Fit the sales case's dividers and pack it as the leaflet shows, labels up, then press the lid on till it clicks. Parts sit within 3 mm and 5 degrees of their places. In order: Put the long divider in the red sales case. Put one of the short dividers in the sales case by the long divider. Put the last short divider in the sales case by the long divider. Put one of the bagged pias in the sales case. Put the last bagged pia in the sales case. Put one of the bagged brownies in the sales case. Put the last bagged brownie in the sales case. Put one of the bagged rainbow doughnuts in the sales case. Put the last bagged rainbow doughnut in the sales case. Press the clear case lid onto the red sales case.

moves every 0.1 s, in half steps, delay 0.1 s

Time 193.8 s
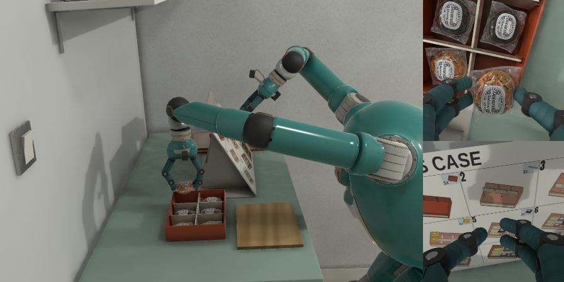C518 R520618670430571511516500599015t500484645i512516647m488515647e582587734 L470656607500600500401500488047t500532645i512468647m488468647e524601556

hold
hold
L502508501
L503518500
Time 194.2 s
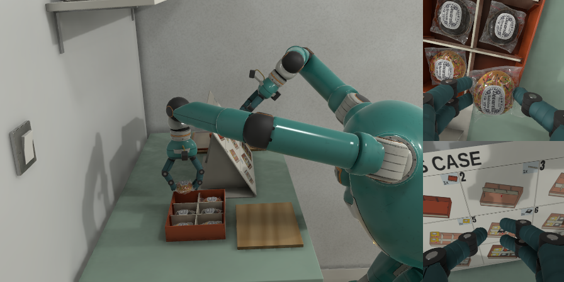C518 R520618670430571511516500599015t500484645i512516647m488515647e582587734 L470656607500600500401500488047t500532645i512468647m488468647e524601556

L503522500503500500500
L501518498
L500510500
L500504500t500498500
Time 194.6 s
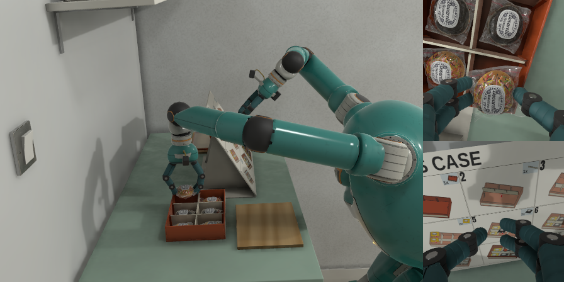C518 R520618670430571511516500599015t500484645i512516647m488515647e582587734 L470660607500600501401500488047t500532645i512468647m488468647e524602554

L502500501t500502500i500499500m500498500
L500498500t500508500i500493500m500492500
L500494500t500512500i500489500m500488500
L500492500t500511500i500489500m500489500
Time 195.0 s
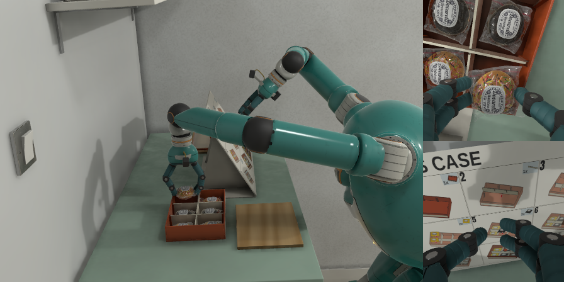C518 R520618670430571511516500599015t500484645i512516647m488515647e582587734 L470661607500600501401500488052t500535645i512466647m488466647e524603554

L500494500m500493500
Lt500503500i500497500m500497500
hold
Lt500499500
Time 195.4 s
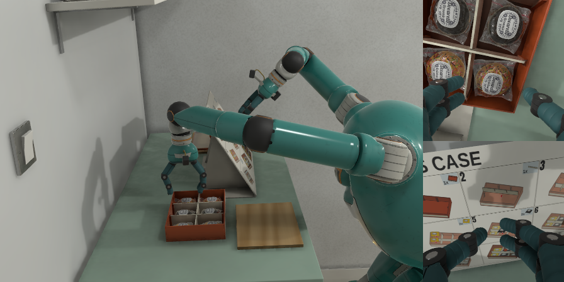C518 R520618670430571511516500599015t500484645i512516647m488515647e582587734 L470660607500600501401500488073t500546645i512456647m488456647e524602554

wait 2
L502500501500496500500
L500500503501490498500
L499498507504484495500
L498498509505478494500
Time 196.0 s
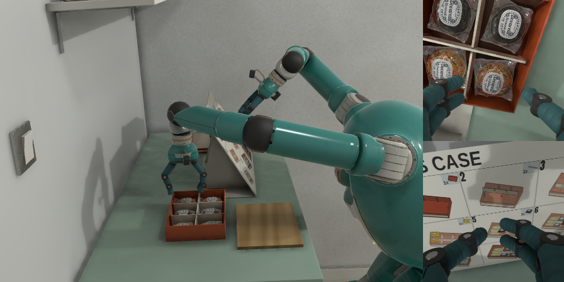C518 R520618670430571511516500599015t500484645i512516647m488515647e582587734 L470659608500600501401500484072t500545645i512456647m488456647e524602554

L498498511507472492500
L498498514507468492500
L498498514507466492500
L498498514509466492500
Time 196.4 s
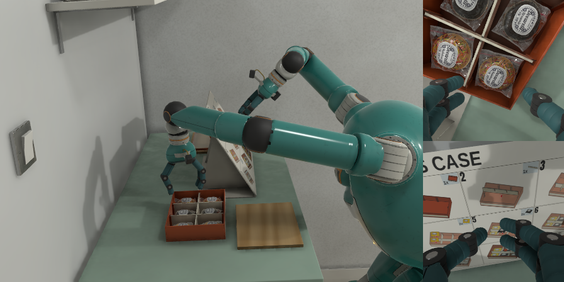C518 R520618670430571511516500599015t500484645i512516647m488515647e582587734 L470659610504600506407506465072t500545645i512456647m488456647e523603557

L498498514509464492500
L498496514508464491500
L498496514508466491500
L498498514509466492500
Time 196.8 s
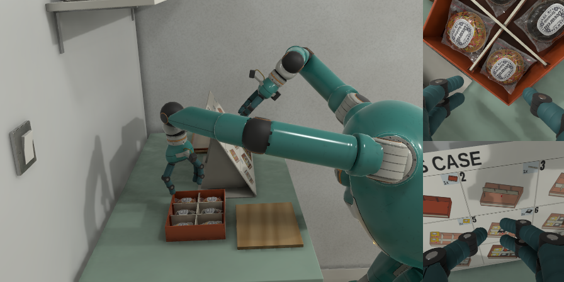C518 R520618670430571511516500599015t500484645i512516647m488515647e582587734 L470659613508599513420514442072t500545645i512456647m488456647e523605558

L498498514508466494500
L500496513508466491500
L500496513508466491500
L498498514509464492500
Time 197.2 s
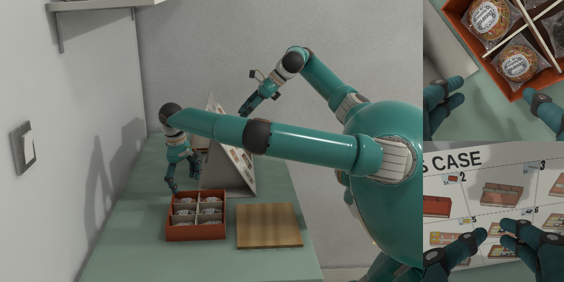C518 R520618670430571511516500599015t500484645i512516647m488515647e582587734 L470658617509597521438523425072t500545645i512456647m488456647e523605558

L498498514509464492500
L500498513508466491500
L501498514508466491500
L500498516508466494500
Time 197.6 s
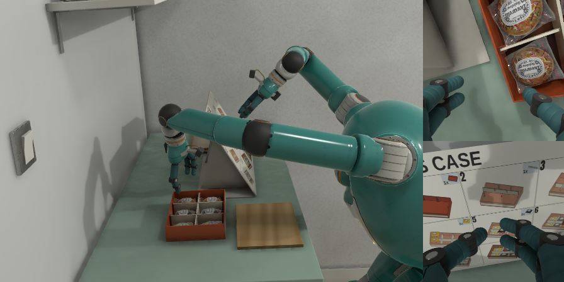C518 R520618670430571511516500599015t500484645i512516647m488515647e582587734 L469657620508595529462530413072t500545645i512456647m488456647e523605556

L498500511508470494500
L499504510505474494500
L499522507504484495500
L500538503501492498500
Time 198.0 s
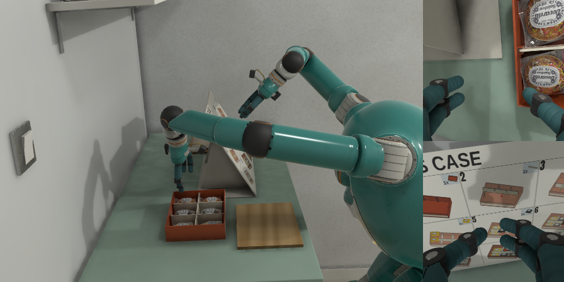C518 R520618670430571511516500599015t500484645i512516647m488515647e582587734 L469657623505593536484536408072t500545645i512456647m488456647e523605553

L500538497
L501524496
L502508494
L502494494t500502500
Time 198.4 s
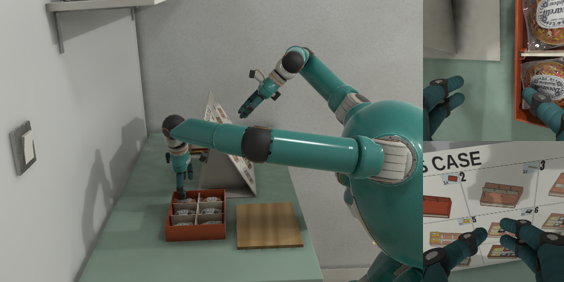C518 R520618670430571511516500599015t500484645i512516647m488515647e582587734 L469664623505593536488537408071t500544645i512456647m488456647e522608552

L501472496
L501458493
L502468483489500501500
L502488470476500503500
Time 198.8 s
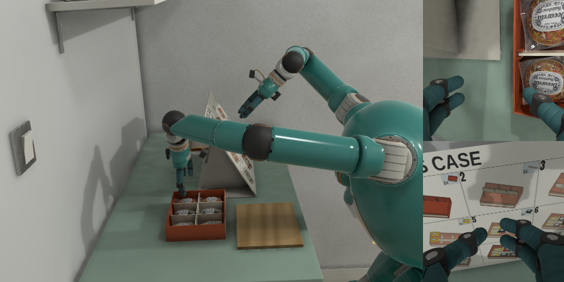C518 R520618670430571511516500599015t500484645i512516647m488515647e582587734 L470659622505593536488537408072t500545645i512456647m488456647e523606551

L503500460468500504500
L504506456465500504500
L503506460468500504500
L502506464473500503500
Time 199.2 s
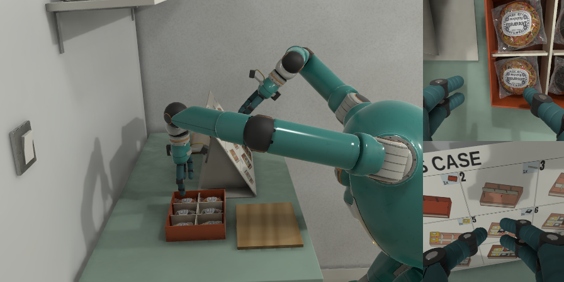C518 R520618670430571511516500599015t500484645i512516647m488515647e582587734 L470658613502599516487516402072t500545645i512456647m488456647e524601553

L501506474480500501500
L500504484487500502500
L501500493493500502500
L500500497
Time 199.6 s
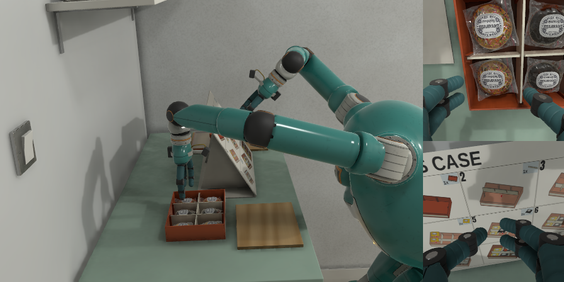C518 R520618670430571511516500599015t500484645i512516647m488515647e582587734 L470659607500600501487501401072t500545645i512456647m488456647e525599555

hold
hold
R501496511t500495501i500504500m500505500 L501490498
R502490525500500497500t500487501i500512500m500513500 L504478493501502498500
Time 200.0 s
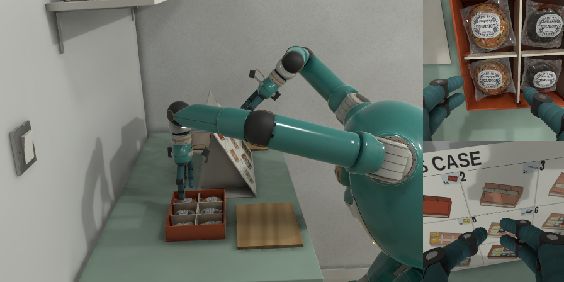C518 R520618670430571511516500599015t500484645i512516647m488515647e582587734 L470659606500600499487499401072t500545645i512456647m488456647e525599555

R506480545500498494500t500485501i500514500m500515500 L508470472504506501500e511474462
R509474563500498494500t500489500 L513468448507508501500
R509466582500498494500 L519466426510512504500
R508464594499498492500 L525468413513514503500
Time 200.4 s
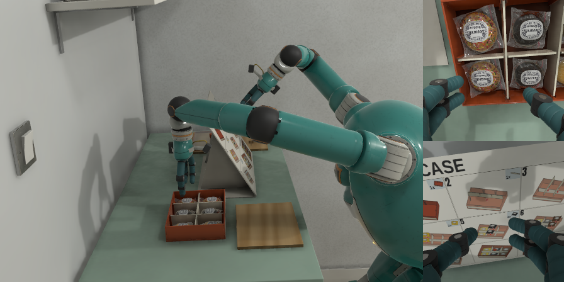C518 R521615679432573510515500599041t500470646i512528647m488528647e590590740 L472654601499600502483502401072t500545645i512456647m488456647e527595548

R509464600499498489500 L526466406513516503500
R507466602499498489500 L524466405513516503500
R503470603501496490500 L524466405511516502500
R499474605501496490500 L526466406513516500500
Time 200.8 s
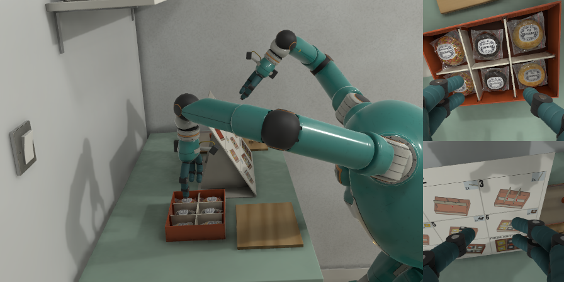C518 R523607700438578508513500599045t500469646i512530647m488531647e604596745 L477646581497599512472511405072t500545645i512456647m488456647e534592524

R495482607499498489500 L524466405514516502500
R489490607499498489500 L524466405513516503500
R482504603499498489500 L524466405511516502500
R473516601502498489500 L523466406511516502500
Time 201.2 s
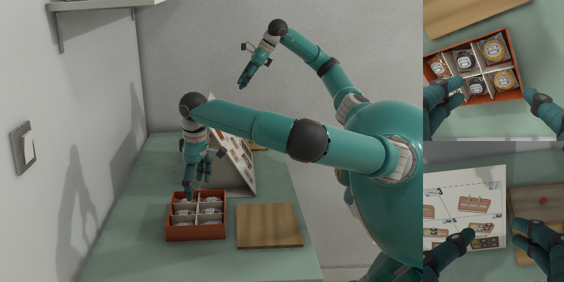C518 R523603723444583506511500599045t500469646i512530647m488531647e610599747 L482639561497597523460520410072t500545645i512456647m488456647e545593506

R466530598502496489500 L524468405513516503500
R460540589499496489500 L524468405513516503500e549502458
R454550581499498489500 L524466405513516503500
R450558576501498490500 L523466409513516503500
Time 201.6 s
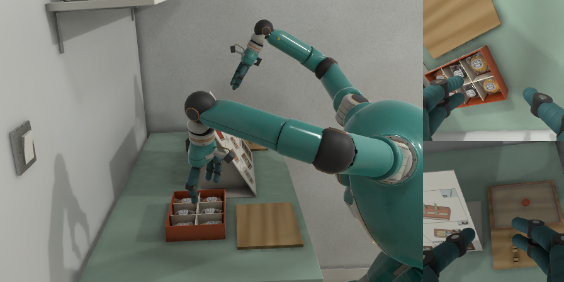C518 R517609745452588503508500600045t500469646i512530647m488531647e607600747 L487631540498595532449527418072t500545645i512456647m488456647e556595494

R447566568501498490500e460496492 L520472419510514504500
R445568564499498492500 L516476432509512502500
R443568559501498493500 L512484452506508500500
R445572558501498493500 L506490471503504500500
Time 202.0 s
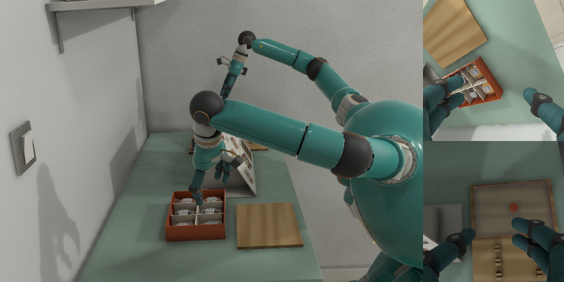C518 R506623760459591502506501600045t500469646i512530647m488531647e597599745 L492625523499591541440532426072t500545645i512456647m488456647e562597490

R448566551501498493500 L502496486
R458556540500498494500
R469540526501500496500 L500500500500500500500
R480526517
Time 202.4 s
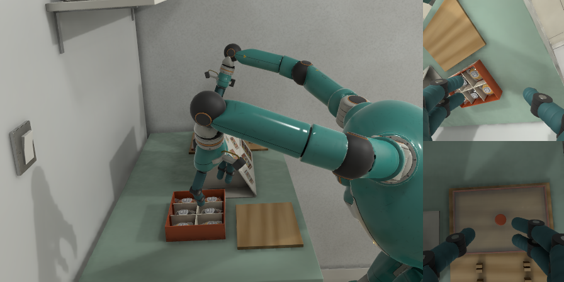C518 R496637771465594501504501600045t500469646i512530647m488531647e583601741 L493623519500591542439533428072t500545645i512456647m488456647e562597489

R491512508
hold
hold
hold
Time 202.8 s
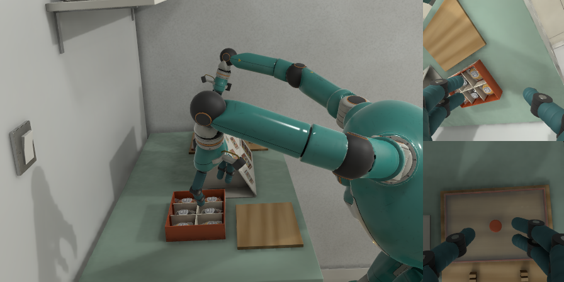C518 R494641774466594501504500600045t500469646i512530647m488531647e579603740 L493623519500591542439534428072t500545645i512456647m488456647e562597489

hold
R499510502t500502499i500498499m500498499
R499524502t500506499i500495499m500496499
R499546502t500502500i500498500m500499500
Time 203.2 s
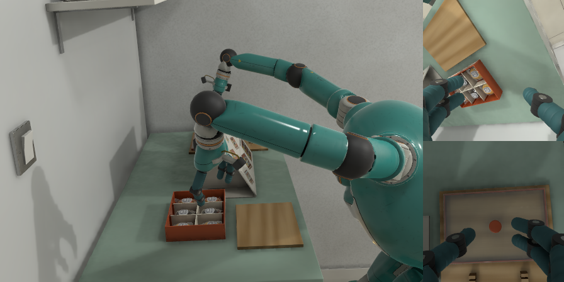C518 R493642774466594502504500600043t500470645i512529647m488530646e579603740 L493623519500591542439534428072t500545645i512456647m488456647e562597489

R502560501500498500500t500505499i500496499m500496499
R502564501t500499500i500500501m500499500
R500560500
R500552500t500498501i500501501
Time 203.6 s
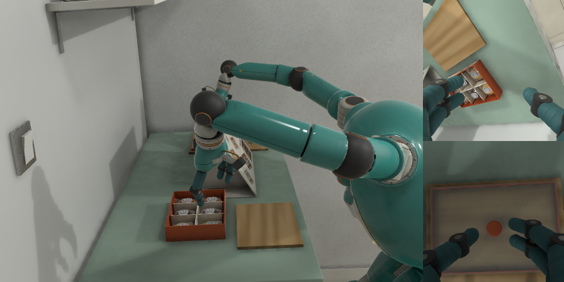C518 R494655774466594502503500600037t500473645i512526646m488527646e581607742 L493623519500591542439534428072t500545645i512456647m488456647e562597489

R500544500m500500501e505508504
R500536500e499500502
R500526500e502504501
R500516500
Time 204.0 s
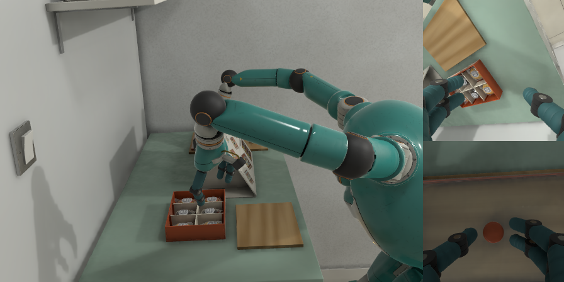C518 R494664774466594501503500600039t500471646i512527647m488527647e582608743 L493623519500591542439534428072t500545645i512456647m488456647e562597489

hold
hold
Rt500505500i500495500m500495500
Ri500494500
Rt500506500i500494500m500495500
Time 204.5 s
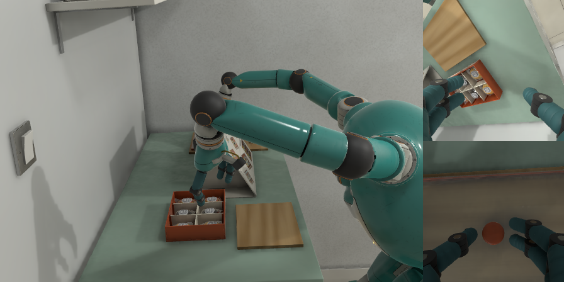C518 R494665774466594501503500600037t500472646i512527647m488527647e582609743 L493623519500591542439534428072t500545645i512456647m488456647e562597489

Rt500506500i500494500m500494500
Rt500505500i500494500m500495500
Rt500505500i500494500m500494500
Rt500500499i500494500m500494500
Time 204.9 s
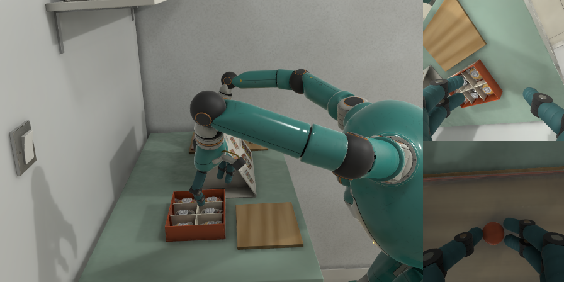C518 R494665774466594501503500600024t500479646i512519647m488520647e582609743 L493623519500591542439534428072t500545645i512456647m488456647e562597489

Rt500499500i500494500m500494500
Rt500505498i500496498m500497498
Rt500511497i500495498m500496498
Rt500515495i500494497m500494497
Ri500493497
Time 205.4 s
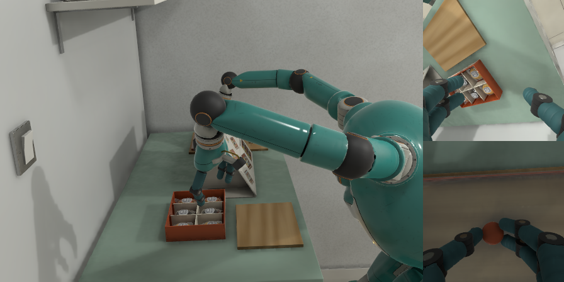C518 R494665774466594501503500600019t500480646i512515647m488517647e582609743 L493623519500591542439534428072t500545645i512456647m488456647e562597489

Ri500492497m500492497
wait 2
R500488500
R503474500498502499500
R504458498
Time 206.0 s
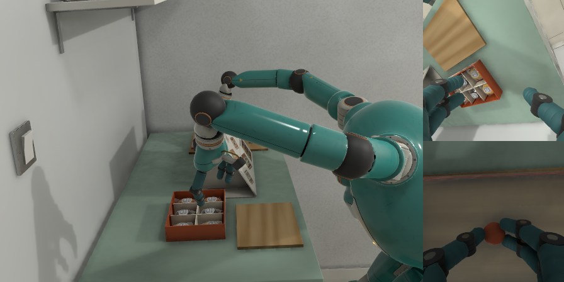C518 R494663774466594501503500600018t500481645i512516647m488517647e582609743 L493623519500591542439534428072t500545645i512456647m488456647e562597489

R510446498
R524432497
R536420494
R543408500
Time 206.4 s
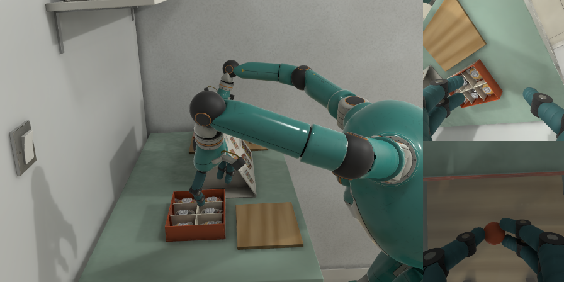C518 R497651774466594501504500600018t500481645i512516647m488517647e584606743 L492623519500591542439534428072t500545645i512456647m488456647e562597489

R541402504
R537400509
R532400515
R527398515
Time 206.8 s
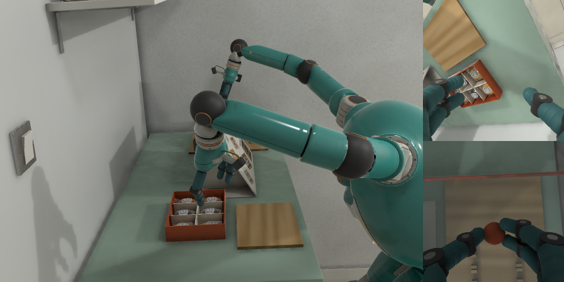C518 R506630775466594501505501600018t500481645i512516647m488517647e589601743 L493623519500591542439534428072t500545645i512456647m488456647e562597489

R524396512e468454467
R520396504
R515396492503498500500
R509406465
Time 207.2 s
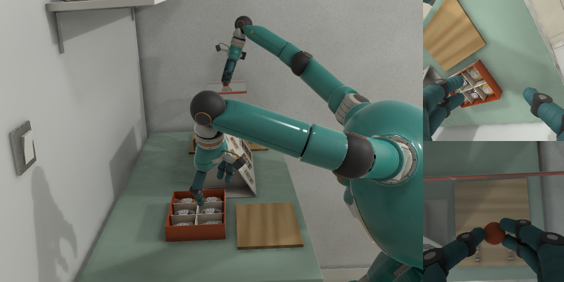C518 R511607777466594501505501600018t500481645i512516647m488517647e583591737 L493623519500591542439533428072t500545645i512456647m488456647e562597489

R506416441
R503436420
R503458408
R504478400
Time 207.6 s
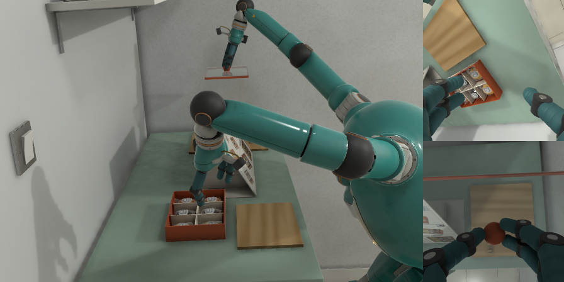C518 R512591763466594502504500600018t500481645i512516647m488517647e581583732 L493623519500591542439534428072t500545645i512456647m488456647e562597489

R504486395498500499500
R503492392
R506496392e512498505
R509502392e513498503
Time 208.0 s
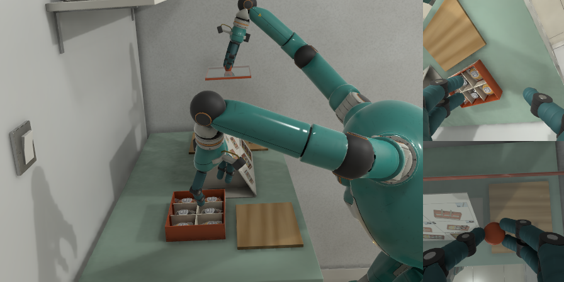C518 R512588740466594502504499600018t500481645i512516647m488517647e586585735 L493623519500591542439534428072t500545645i512456647m488456647e562597489

R515504391
R518508394
R522510395
R525512395
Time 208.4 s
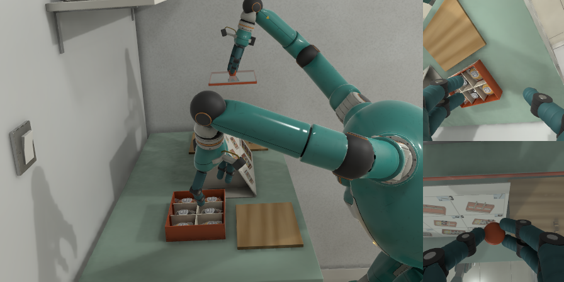C518 R515589718466594502504499600018t500481645i512516647m488517647e588584736 L493623519500591542439534428072t500545645i512456647m488456647e562597489

R529512396
R531512397e495484488
R534512397e493478483
R535512398
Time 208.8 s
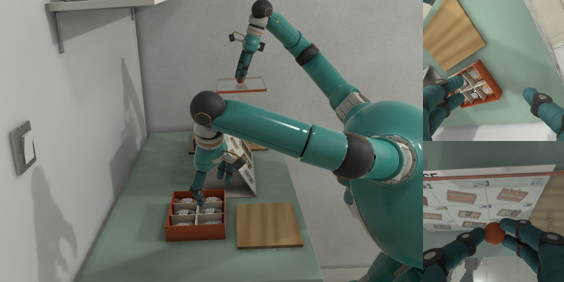C518 R521592695465594501504500600018t500481645i512516647m488517647e587583734 L493623519500591542439534428072t500545645i512456647m488456647e562597489

R534512400500500497500
R532512398
R532508396
R529506399
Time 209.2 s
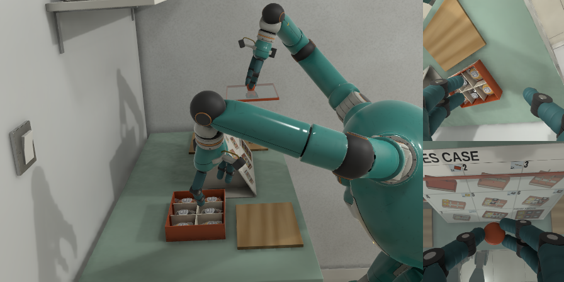C518 R528595673466594502504500600018t500481645i512516647m488517647e582577729 L492623519500591542439534428072t500545645i512456647m488456647e562597489

R525502397
R521502396
R518500394
R513498393
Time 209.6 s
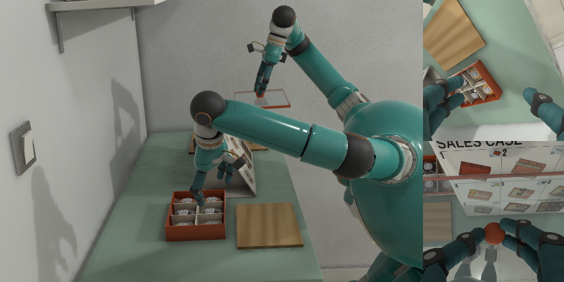C518 R533595650466594502504500600018t500481645i512516647m488517647e574570717 L493623519500591542439533428072t500545645i512456647m488456647e562597489

R509498394
R502500393500498500500
R496502394
R491506394t500511496i500491496e480482406
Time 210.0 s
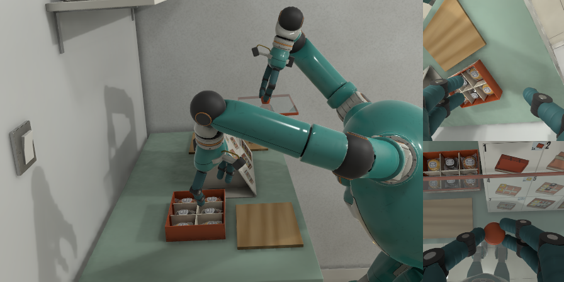C518 R535595626466594502503500600018t500481645i512516647m488517647e567564698 L493623519500591542439533428072t500545645i512456647m488456647e562597489

R484508396e484486405
R475514397
R470520400
R460528405
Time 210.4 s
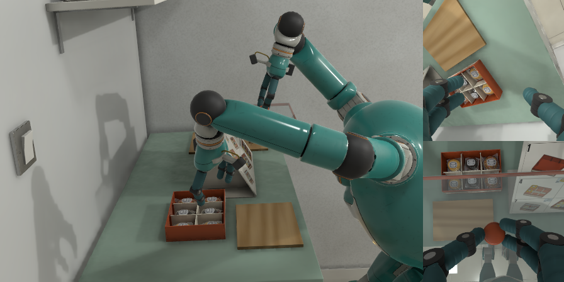C518 R530598604466594502503499600018t500481645i512516646m488517647e562561677 L493623519500591542439533428072t500545645i512456647m488456647e562597489

R454532410
R447540417
R441548425
R433554437
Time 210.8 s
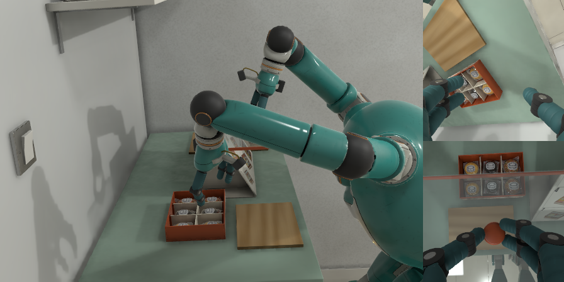C518 R520606585466594502503499600018t500481645i512516646m488517647e558567657 L493623519500591542439533428072t500545645i512456647m488456647e562597489

R428560449
R426566463
R425570477497500500500
R423572497
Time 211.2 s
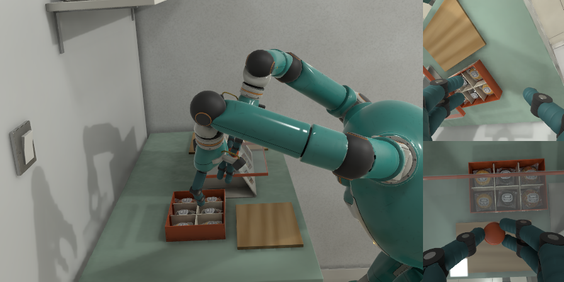C518 R505619575466594502503499600018t500481645i512516646m488517647e554577643 L493623519500591542439533428072t500545645i512456647m488456647e562597489

R424574514
R428574528
R433572538
R442562543
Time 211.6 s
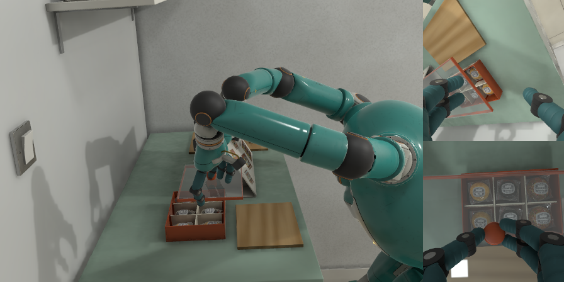C518 R489636579467594501503500600018t500481645i512516646m488517647e547588641 L493623519500591542439534428072t500545645i512456647m488456647e562597489

R453552542
R468536531
R480522520
R489510509
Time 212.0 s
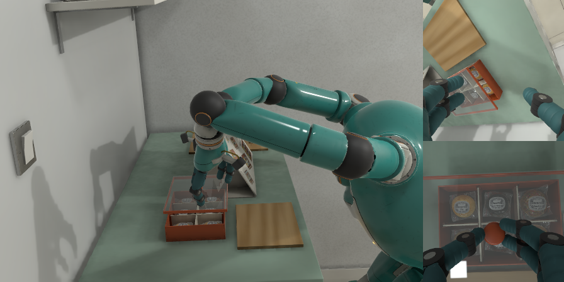C518 R480646586466594501503500600018t500481645i512516646m488517647e542595647 L492623519500591542439534428072t500545645i512456647m488456647e562597489

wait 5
R501498498
hold
hold
hold
